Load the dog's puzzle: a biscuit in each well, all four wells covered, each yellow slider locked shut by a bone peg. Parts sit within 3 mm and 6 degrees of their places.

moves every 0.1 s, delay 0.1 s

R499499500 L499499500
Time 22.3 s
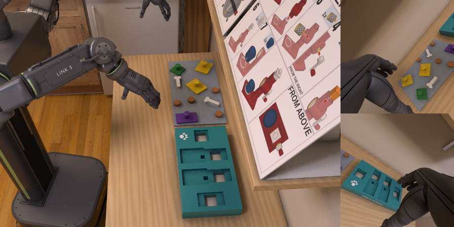C549 R476691428500600500599500484081t513490603i518589604m503590605r489590602l476588586e393652385 L483697539500600500401500516080t513510603i518411604m503410605r489410602l476412586e403651593

B502497496
B508487485
B515475471
B522464459
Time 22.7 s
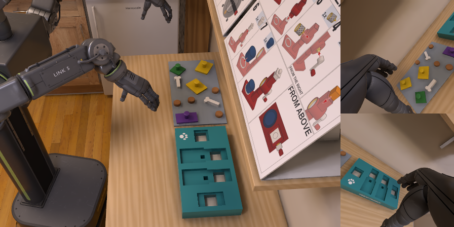C549 R476690422500600499598500481081t513490603i518589604m503590605r489590602l476588586e392652382 L486697533500600499402500519080t513510603i518411604m503410605r489410602l476412586e406651590

B526455449
B529449443
B530448441
B529450443
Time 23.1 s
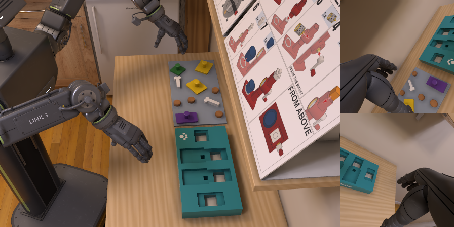C549 R472692378500600500594501466081t513490603i518589604m503590605r489590602l476588586e383653356 L499697486500600500406499534080t513510603i518411604m503410605r489410602l476412586e427651559

B526455448
L497499503 B522463457
R498499503 B516474469
B508486483
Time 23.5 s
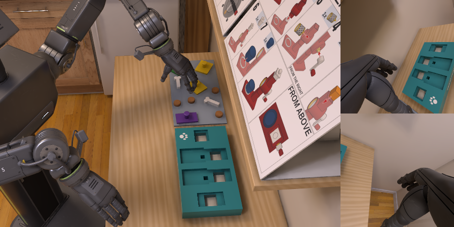C549 R460692341500600501588500452081t513490603i518589604m503590605r489590602l476588586e369652331 L503697444500600501412500548080t513510603i518411604m503410605r489410602l476412586e444651526

hold
hold
hold
hold
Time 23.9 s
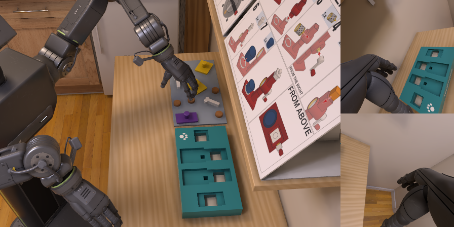C549 R459691340500600500587500451081t513490603i518589604m503590605r489590602l476588586e365652327 L503697442500600500413500549080t513510603i518411604m503410605r489410602l476412586e447651519

hold
hold
hold
hold
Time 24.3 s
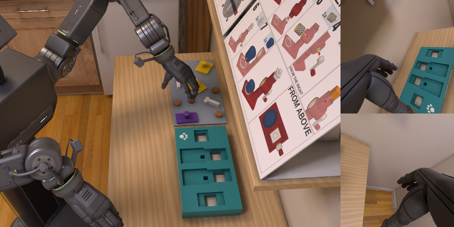C549 R459692338500600500587500451081t513490603i518589604m503590605r489590602l476588586e366652327 L504697440500600500413500549080t513510603i518411604m503410605r489410602l476412586e447651519

hold
hold
hold
hold
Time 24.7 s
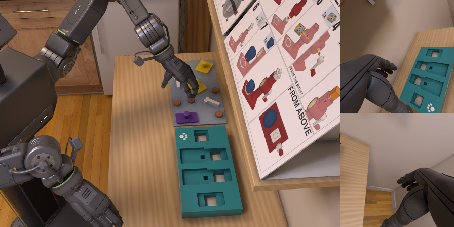C549 R459691338500600500587500451081t513490603i518589604m503590605r489590602l476588586e366652327 L504697441500600500413500549080t513510603i518411604m503410605r489410602l476412586e447651519

hold
hold
Li499500500m500506500r500501500
Li498500500m500528495r500517501l501507503
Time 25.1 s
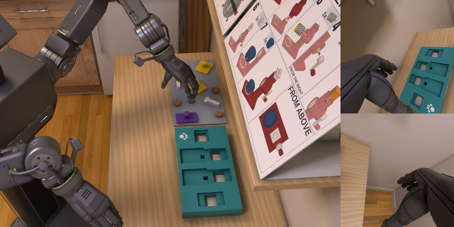C549 R459691338500600500587500451081t513490603i518589604m503590605r489590602l476588586e366652327 L504697441500600500413500549080t513510603i518411604m503411605r489410602l476412586e447651519

Li496500500m501547477r501544490l503531505
Li496500500m502544463r502554464l506551489
Lm502525466r502538456l505547465
Ll504525460
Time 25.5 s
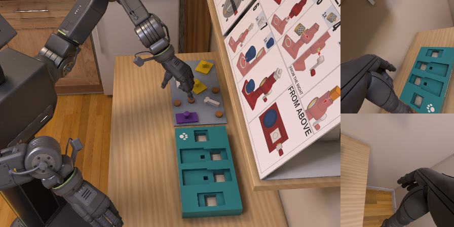C549 R459691338500600500587500451081t513490603i518589604m503590605r489590602l476588586e366652327 L504697440500600500413500549061t513510603i513412604m505462572r491466572l481463577e447651519

Lm500502493l501504474
Lm500501495r500500497l500499493
Lr500500496l500499497
R499495500e501496500 L499495500r500500498e501495499
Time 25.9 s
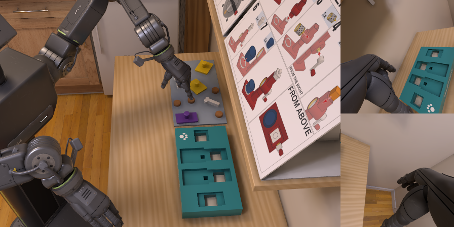C549 R459691338500600500587500451081t513490603i518589604m503590605r489590602l476588586e366652327 L504697441500600500413500549060t513511603i513412604m505464563r492467558l482467552e447651519

R499487500e501488500 L499487500r500500498e501487499
R499477500e501479500 L499477500r500500499e501479499
R498469501e501473501 L498469501e500473499
R498466501e501471501 L498466501e500471498
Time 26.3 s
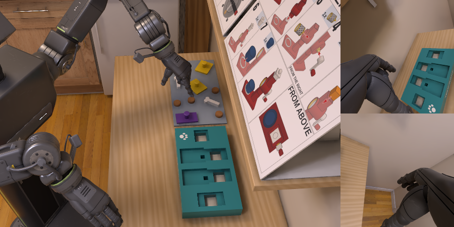C549 R459687338500600500587500451081t513490603i518589604m503590605r489590602l476588586e366649327 L504693440500600500413500549060t513511603i513412604m505464562r492467556l482467550e447648519

R498468501e501471501 L498468501e500471498
R499470500e502472500 L499470500e501471498
R499471500e502472500 L499471500e501471498
R499475500e502473499 L499474500e502472499
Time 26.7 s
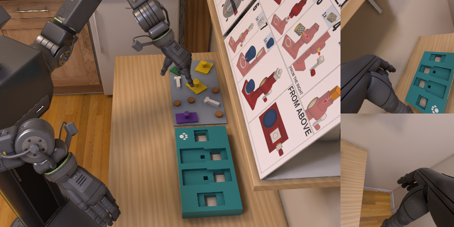C549 R459677338500600500587500451081t513490603i518589604m503590605r489590602l476588586e365640327 L504682441500600500413500549060t513511603i513412604m505464562r492467556l482467550e447639519

R499482500e501478499 L498482500e502477499
hold
hold
hold
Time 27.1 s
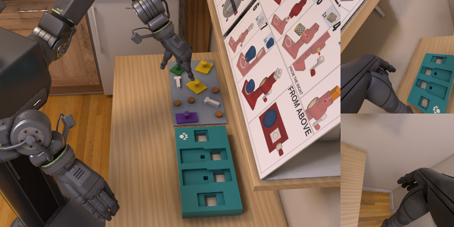C549 R459672338500600500587500451081t513490603i518589604m503590605r489590602l476588586e366633327 L504677441500600500413500549060t513511603i513412604m505464562r492467556l482467550e447631519

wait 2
L500499502
R498499501 L503502506
L509508514499499499500e506517511
L517517525498499499500e509531521
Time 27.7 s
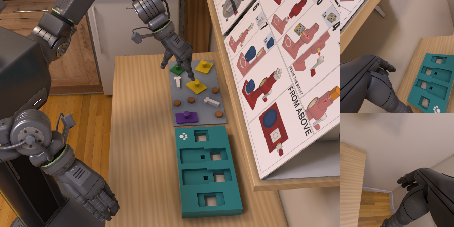C549 R459671338500600500587500451081t513490603i518589604m503590605r489590602l476588586e366632327 L504678441500600500413500549060t513511603i513412604m505464562r492467556l482467550e448633520

L524527537497497498500e511546530
L529538548497496498500e509560536
L530550558497494498500e504573540
L528562565497491498500e497584540
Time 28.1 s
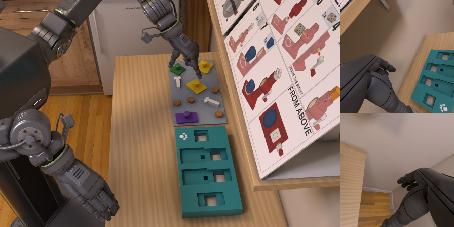C549 R459671338500600500587500451081t513490603i518589604m503590605r489590602l476588586e366632327 L511684450501600497412502547060t513511603i513412604m505464562r492467556l482467550e450644528

L523572570499489498500e489590537
L516579572500487499500
L507583571502486500500
L498583567503486501500e465584518
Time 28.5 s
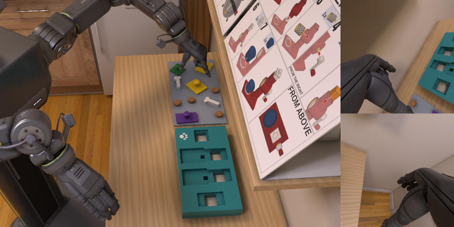C549 R459671339500600500587500451081t513490603i518589604m503590605r489590602l476588586e366632327 L520709474503600495407505536060t513511603i513412604m505464562r492467556l482467550e445679542

L490578559504486502500e463572511
L486568550504487503500e465558506
L485554539504490503500e471544502
L487537526503493502500
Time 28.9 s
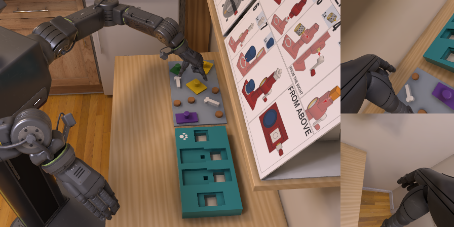C549 R459671339500600500587500451081t513490603i518589604m503590605r489590602l476588586e366632327 L519730491502600497403503524060t513511603i513412604m505464562r492467556l482467550e436697545

L491521514
hold
hold
hold
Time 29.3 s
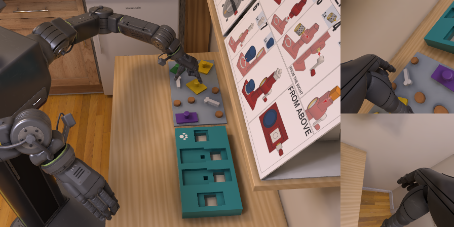C549 R459671339500600500587500451081t513490603i518589604m503590605r489590602l476588586e366632327 L516740498500600500402500518060t513511603i513412604m505464562r492467556l482467550e431705545

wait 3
L498498500
L497498500
hold
hold
